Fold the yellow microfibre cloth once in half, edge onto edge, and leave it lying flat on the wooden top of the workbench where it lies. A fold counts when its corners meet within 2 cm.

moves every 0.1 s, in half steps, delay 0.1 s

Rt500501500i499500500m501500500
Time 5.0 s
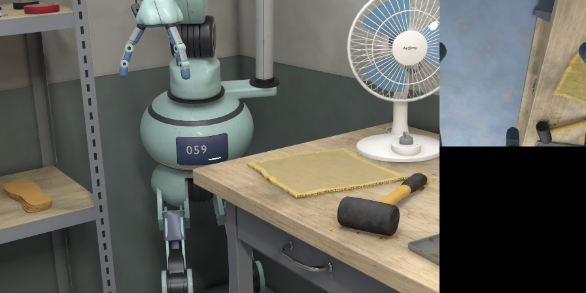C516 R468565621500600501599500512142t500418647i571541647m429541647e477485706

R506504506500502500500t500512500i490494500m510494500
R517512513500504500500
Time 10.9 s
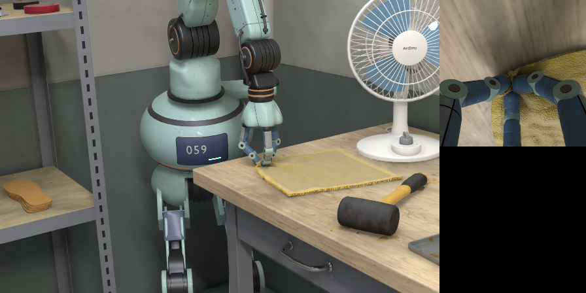C516 R520628657500600500595500470004t500488643i509503642m492504642e498492700

R517454477504518502500
R522458469506524504500
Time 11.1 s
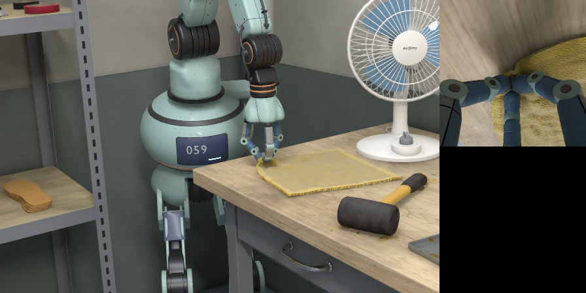C516 R521624655500600501594501465004t500488643i509503642m492504642e498491701

R524468467508526504500
R520480471510520503500
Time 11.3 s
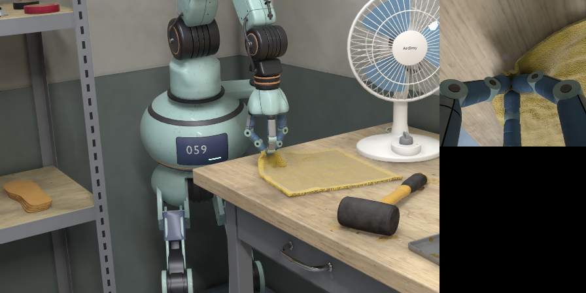C516 R524619651498600503590503456004t500488643i509503642m492504642e499492700

R513488479508514504500
R505494490
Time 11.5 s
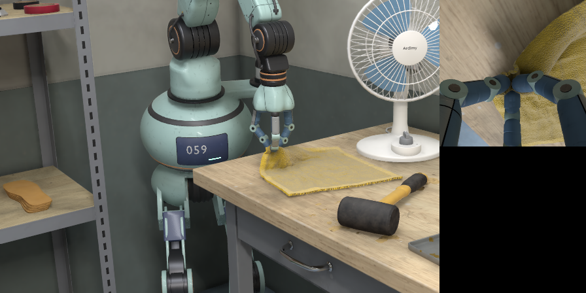C516 R526618649498600507587505451004t500488643i509503642m492504642e499493699

hold
R500500502
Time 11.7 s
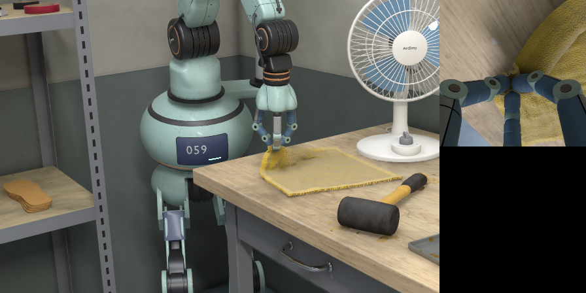C516 R526617648497600508585507449004t500488643i509503642m492504642e500493698

hold
hold
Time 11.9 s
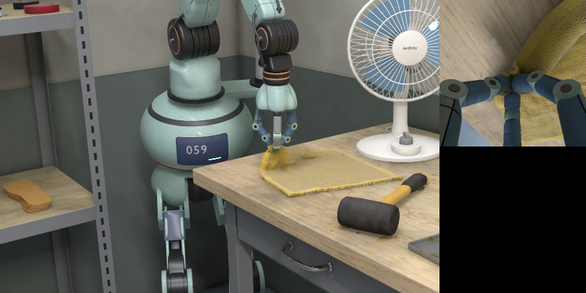C516 R526617648497600508586507449004t500488643i509503642m492504642e500493698

hold
R501496490502508502500
R503492478502516504500
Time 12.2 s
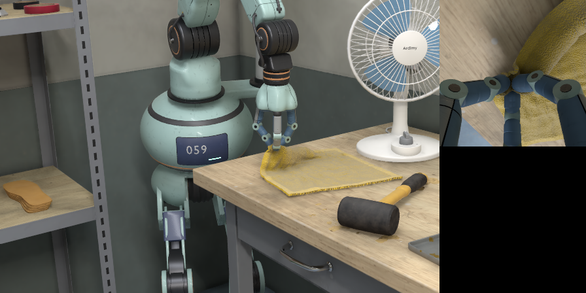C516 R526617648497600508586507449004t500488643i509503642m492504642e500493698

R502488466504522504500
R504484460506528506500
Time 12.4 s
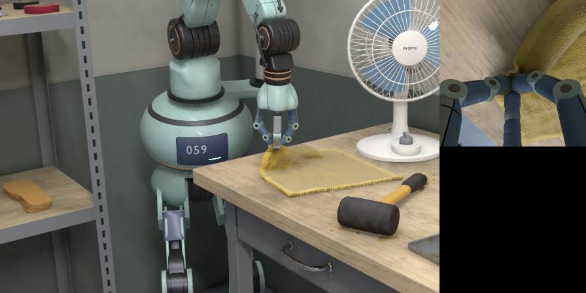C516 R527616646496599509582509444004t500488643i509503642m492504642e500494697

R505484456506532508500
R507490455506534508500
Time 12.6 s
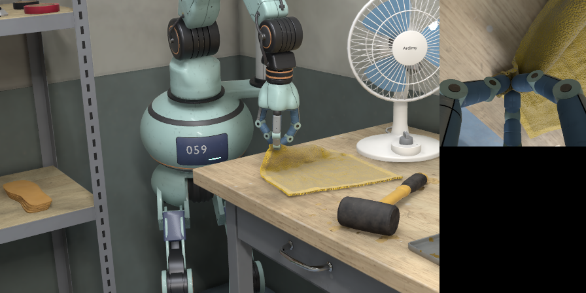C516 R527614640495599513574513433004t500488643i510502642m493504642e501498693

R507494457506532508500
R508500459508532508500
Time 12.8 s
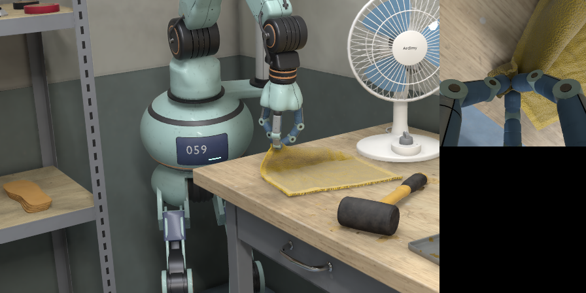C516 R528613635493598516564517425004t500488643i510502642m493504642e503502689

R510506459507532510500
R510512461507532510500m527484476
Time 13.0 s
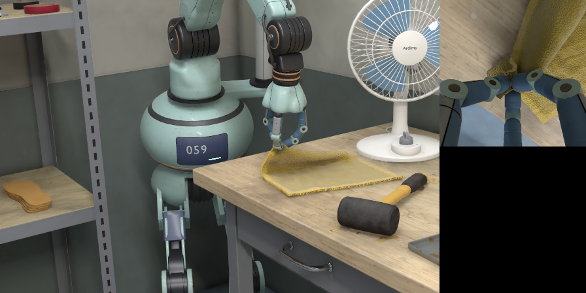C516 R529613631493598520554521418004t500488643i510501642m493504642e504507685

R510520465507532512500
R510528467507530512500
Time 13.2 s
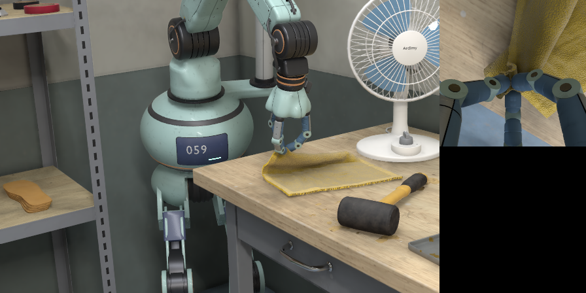C516 R530614628491597523545524414004t500488643i510501642m493504642e505510683

R512534469505530512500
R512536471505530512500t500525484
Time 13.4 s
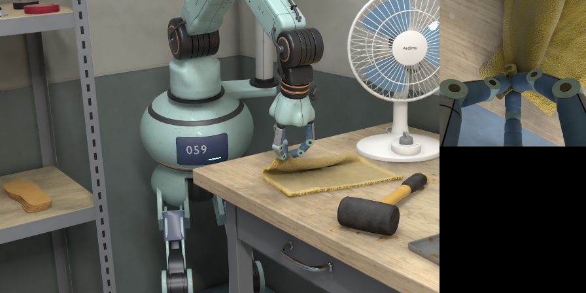C516 R531617624490596527534529410004t500488643i510501642m494504642e507517679

R511532477503524510500
R507526486502516506500
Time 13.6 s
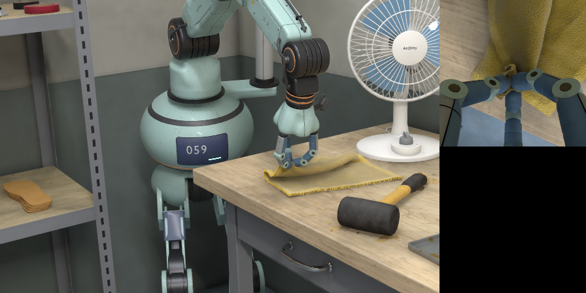C516 R533622620488594531519532407004t500488644i511501642m494505642e509528674

R502514494500510504500t500525483
R500504498i469487475
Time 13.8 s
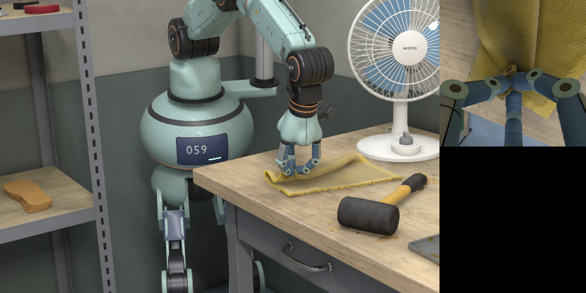C516 R533624619488594532514533407004t500488644i511501642m494505642e510530673

hold
hold
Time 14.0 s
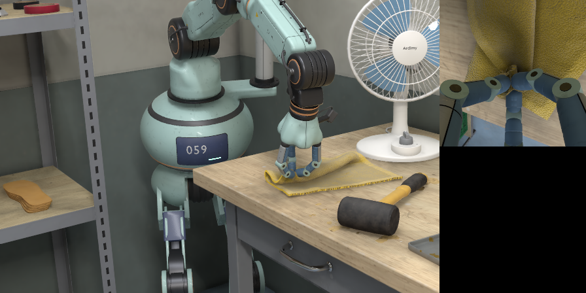C516 R533624619488594532513533407004t500488644i511501642m494505642e510530673

R500498500i469488476
R500496500t500516490i478493486m517489486
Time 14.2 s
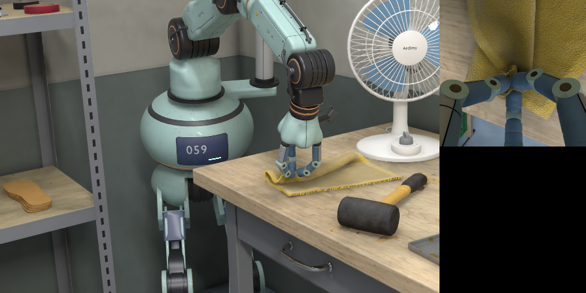C516 R533624619488594532513533406004t500488644i511501642m494505642e510530673

R500494500t500497499i498504499m497500499
R500494500t500484502i513513504m482509504
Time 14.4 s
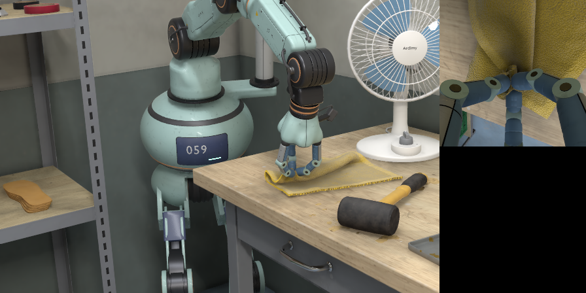C516 R533623619488594531513533406005t500488644i511501642m494505642e510530673

R500494500t500482503i516515505m480510505
R500492500t500483503i518515505m481510504
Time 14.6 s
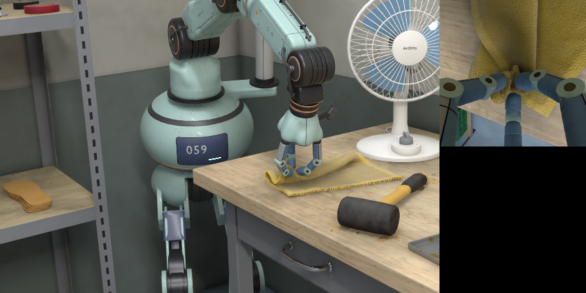C516 R533623619488594531513533406028t500476645i519510645m482511645e510529673

R500482500498500498500t500494501i508506502m492505502
R498470502494500496500i502501500m498501500
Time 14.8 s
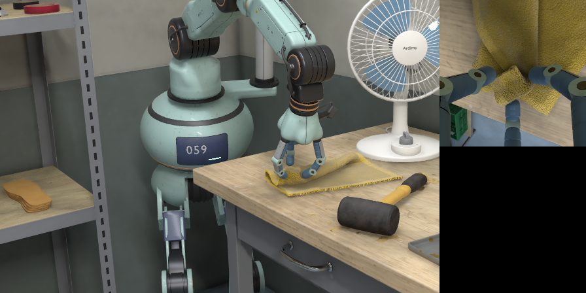C516 R533621619488594531513532406047t500469647i527517647m473515647e509528674

R500454504486508497500i498498500
R504446506482516497500t500501500
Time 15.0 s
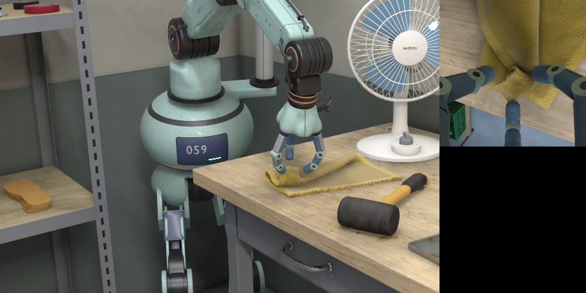C516 R533616619490596526511527404045t500470647i527516647m474515647e508522677

R507454510482522499500i499499500
R509466510484528501500
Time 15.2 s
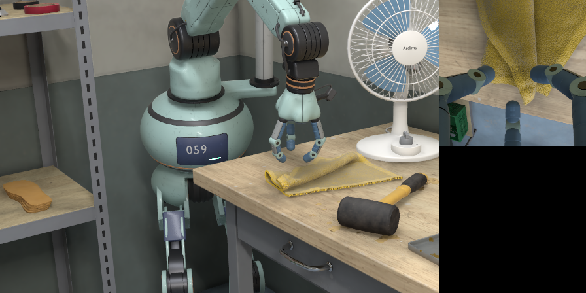C516 R534611620493598520503520402044t500470647i526515647m474515646e507514681

R510478507488526501500
R508488506492518500500
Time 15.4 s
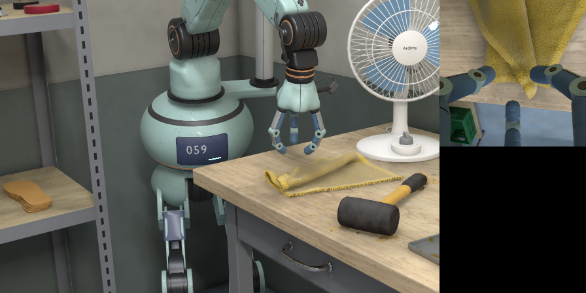C516 R535608621494599516493515401044t500470647i526515647m474515646e506511683

R504494504496510500500
hold
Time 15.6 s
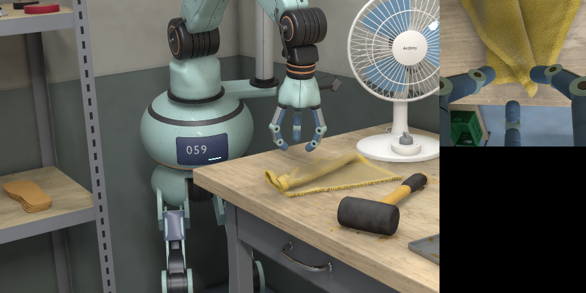C516 R536608621494599514489514402044t500470647i526515647m474515646e506510684

hold
hold
R505502510500516502500t500501500m501499500
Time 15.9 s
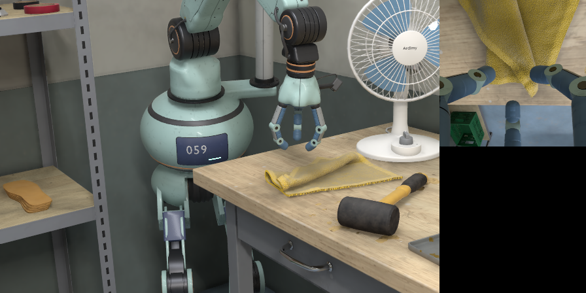C516 R536607621495599514489514402044t500470647i526515647m474515646e506509684

R509502523498536502500
R516500537494556502500
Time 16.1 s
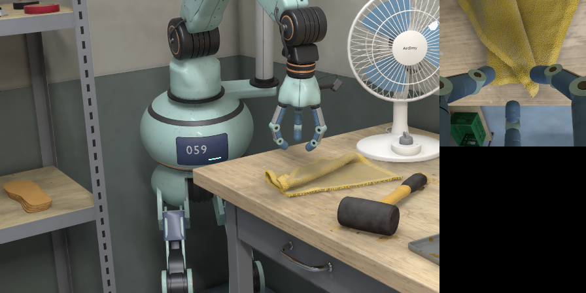C516 R537608623495599515480513403043t500471646i526515647m474515646e506508686

R521500547492570504500
R523504551494576504500
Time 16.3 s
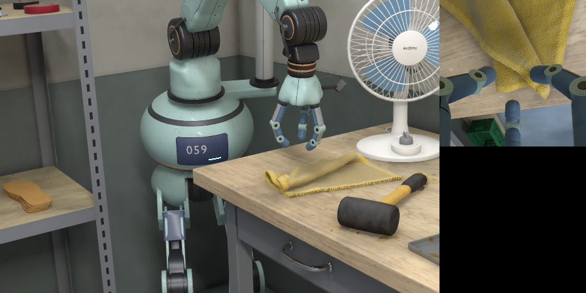C516 R538608627497599513457510410042t500471646i526515647m475514646e506504689

R523506551496578504500
R523506551496580504500
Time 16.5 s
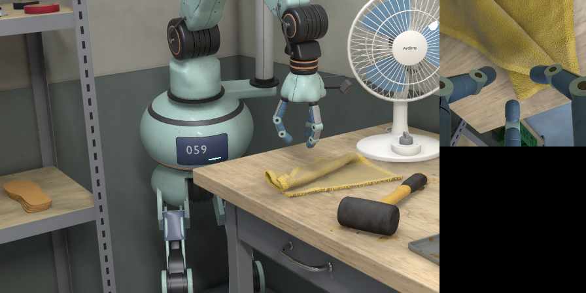C516 R541608633498599511433507426042t500471646i526515647m475514646e506501692

R523506551496580502500
R523510551496580502500
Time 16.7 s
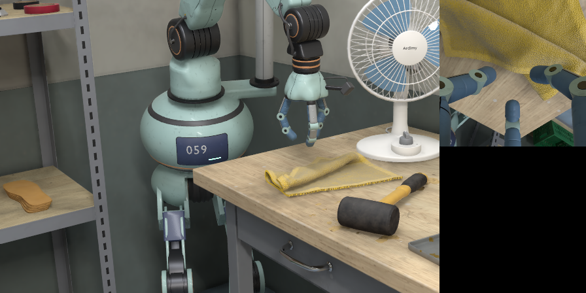C516 R543609639500600510414505449042t500471646i526515647m475514646e506498696

R523512551496580502500
R525514551496578502500
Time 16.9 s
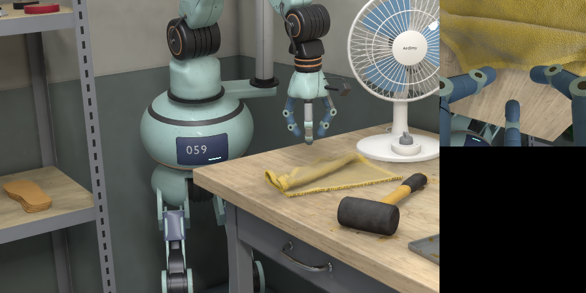C516 R546610644501600508403503478042t500471646i526515647m475514646e506495699

R523516549498576502500
R519514543498568500500
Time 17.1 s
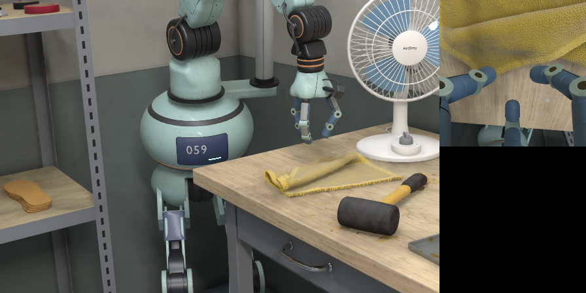C516 R549612650502600506400502507042t500471646i526515647m475514646e507494701

R516512535498556500500
R512510527500542500500
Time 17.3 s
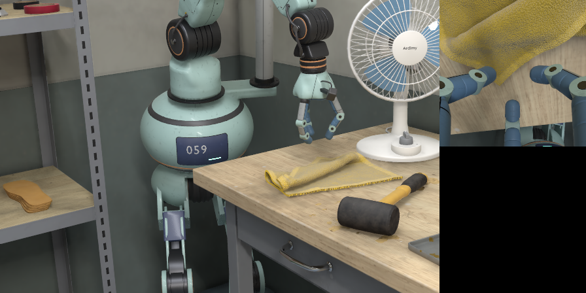C516 R551613654503600504405502531042t500471646i526515647m475514646e508493703

R509506519500530500500
R505502510500516500500
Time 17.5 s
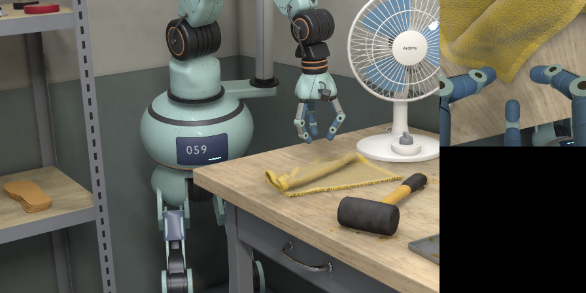C516 R552614657503600503410502544042t500471646i526515647m475514646e508492704

hold
hold
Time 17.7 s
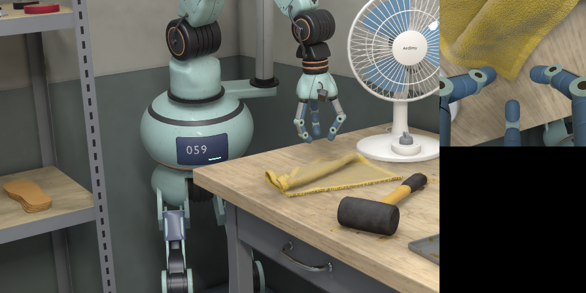C516 R552614658503600503412502548042t500471646i526515647m475514646e508492704

R502512500498498502500
R506526502496496502500
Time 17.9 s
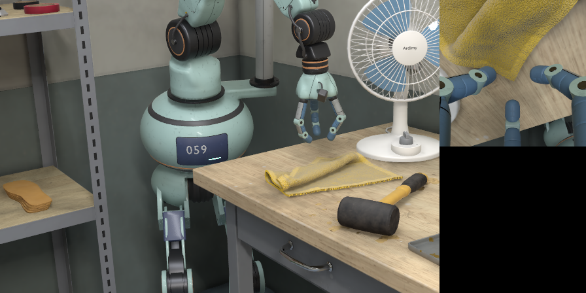C516 R552615658503600503412502548042t500471646i526515647m475514646e509493704

R508540504496494504500
R506548504496494504500
